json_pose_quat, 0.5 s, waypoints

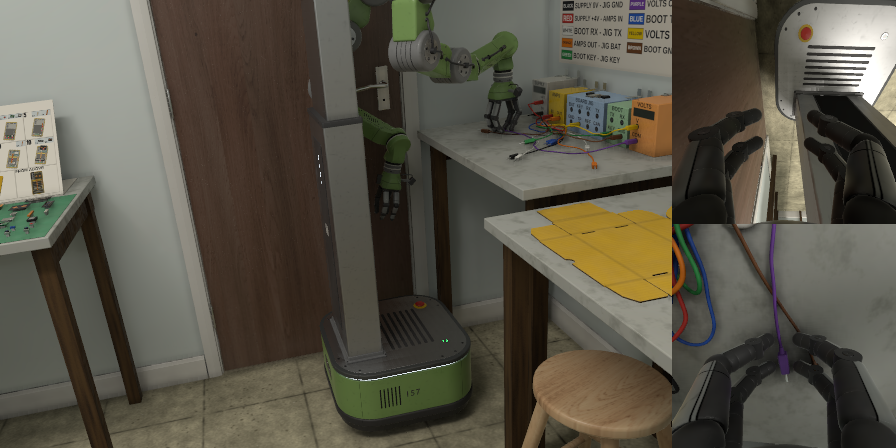R 446 80 867, 0 1 -100, -98 -18 0, 19, tips 19 -18 147, 18 17 147, -18 18 147, -18 -18 147. L 56 191 600, -25 0 -97, 0 -100 0, 50, tips 18 33 146, 18 -33 146, -18 -33 146, -18 33 146. Base. Camera -407 -1714 1305, 14 93 -35, 98 -19 -10
{"right": {"position": [0.446, 0.080, 0.867], "rotation": [0.003, -0.769, 0.639, 0.001], "gripper": 0.019, "thumb": [0.019, -0.018, 0.147], "index": [0.018, 0.017, 0.147], "middle": [-0.018, 0.018, 0.147], "ring": [-0.018, -0.018, 0.147]}, "left": {"position": [0.056, 0.191, 0.600], "rotation": [0.001, -0.992, -0.001, 0.125], "gripper": 0.050, "thumb": [0.018, 0.033, 0.146], "index": [0.018, -0.033, 0.146], "middle": [-0.018, -0.033, 0.146], "ring": [-0.018, 0.033, 0.146]}, "base": [0.000, 0.000, 0.000]}

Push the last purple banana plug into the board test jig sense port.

{"right": {"position": [0.447, 0.080, 0.866], "rotation": [0.001, -0.769, 0.639, 0.000], "gripper": 0.020, "index": [0.018, 0.018, 0.147], "middle": [-0.018, 0.018, 0.146], "ring": [-0.018, -0.018, 0.146]}, "left": {"position": [0.056, 0.192, 0.600], "rotation": [0.000, -0.992, 0.000, 0.125], "index": [0.018, -0.033, 0.147], "middle": [-0.018, -0.033, 0.147], "ring": [-0.018, 0.033, 0.147]}}
